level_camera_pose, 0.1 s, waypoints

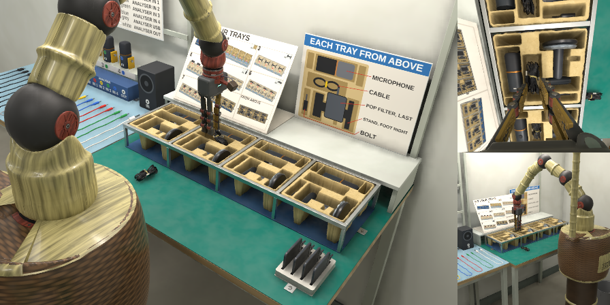R -26 701 1303, 1 100 1, -62 1 -79, 30. Base. Camera 825, 2 52 85, 100 -4 0
R493675576501600501438501421030 B500500500

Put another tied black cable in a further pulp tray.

R493679576501600501438501422042
